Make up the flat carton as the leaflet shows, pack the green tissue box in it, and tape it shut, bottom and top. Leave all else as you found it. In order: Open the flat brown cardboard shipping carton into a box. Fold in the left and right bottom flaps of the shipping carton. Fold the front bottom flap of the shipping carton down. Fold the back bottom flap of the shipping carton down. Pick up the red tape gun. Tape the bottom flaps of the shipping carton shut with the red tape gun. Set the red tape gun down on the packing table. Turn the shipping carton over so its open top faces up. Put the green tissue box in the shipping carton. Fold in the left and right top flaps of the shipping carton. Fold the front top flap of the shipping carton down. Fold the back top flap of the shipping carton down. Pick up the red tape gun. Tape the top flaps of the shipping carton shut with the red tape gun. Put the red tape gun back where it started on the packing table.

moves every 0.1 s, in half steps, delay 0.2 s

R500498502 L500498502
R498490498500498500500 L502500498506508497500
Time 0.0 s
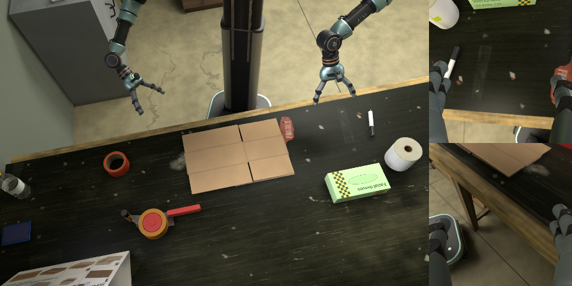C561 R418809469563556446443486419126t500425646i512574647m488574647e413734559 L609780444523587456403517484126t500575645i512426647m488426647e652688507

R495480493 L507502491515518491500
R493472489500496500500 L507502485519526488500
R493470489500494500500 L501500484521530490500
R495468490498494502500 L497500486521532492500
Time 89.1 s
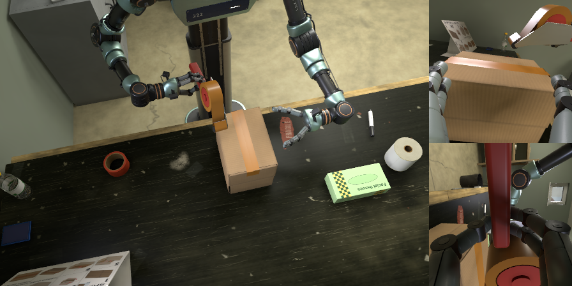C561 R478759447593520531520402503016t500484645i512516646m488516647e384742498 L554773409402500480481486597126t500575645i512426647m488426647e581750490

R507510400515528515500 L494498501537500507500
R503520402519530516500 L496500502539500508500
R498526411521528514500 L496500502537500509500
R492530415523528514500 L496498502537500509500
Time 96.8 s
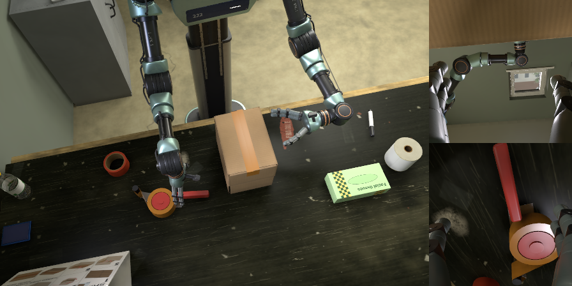C561 R458804368505599510477511403126t500425645i512574647m488575647e441744441 L552773408402500480519487403126t500575645i512426647m488426647e579750490

R507492529519532490500
R512490527519532490500
R512490527521532490500
R512488525521532490500
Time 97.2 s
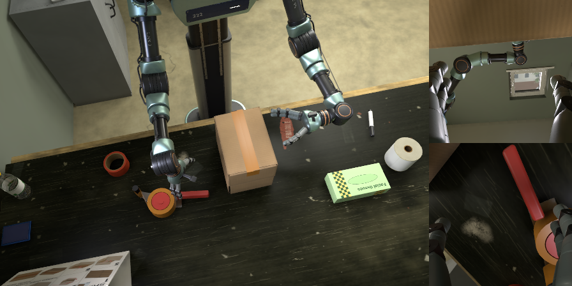C561 R461803374517596520456526414126t500425645i512574647m488574647e438744441 L552773408402500480519487403126t500575645i512426647m488426647e579750490

R512486525521530490500
R514484525523532490500
R514484523525530492500
R516484524525530492500
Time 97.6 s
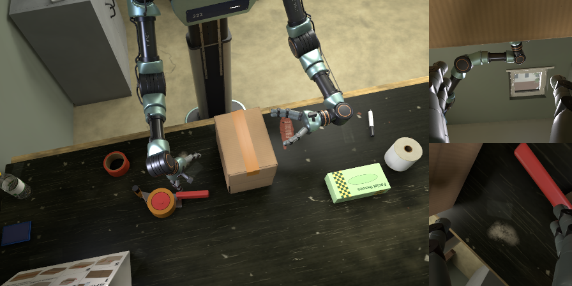C561 R464800379530591530440542431126t500425645i512574647m488574647e435743441 L552773408402500480519487403126t500575645i512426647m488426647e579750490

R516482522525528490500
R516482522527528492500
R516482520527528492500
R518482518527528492500
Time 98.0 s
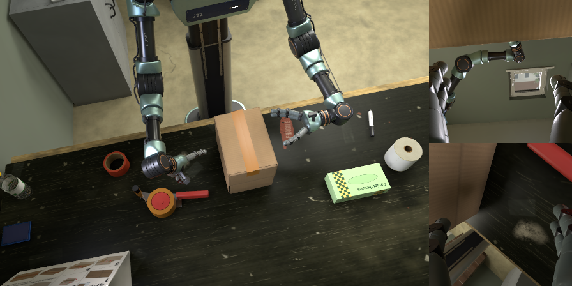C561 R468797383542582538431556454126t500425645i512574647m488574647e433743440 L552773408402500480519487403126t500575645i512426647m488426647e579750490

R516480518527528492500
R516480518529528493500
R516482518527526492500
R517482516529526495500
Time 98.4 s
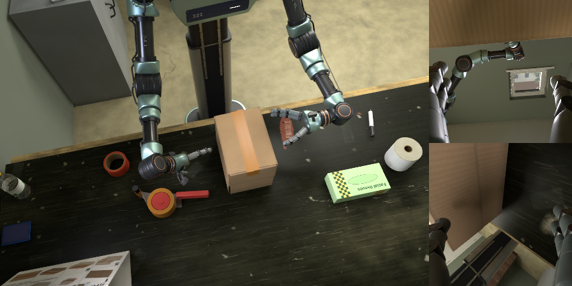C561 R472793387554572544428566481126t500425645i512574647m488574647e432743440 L552773408402500480519487403126t500575645i512426647m488426647e579750490

R517480514529526495500
R515480513529526493500
R513482513529526493500
R513482511529526495500
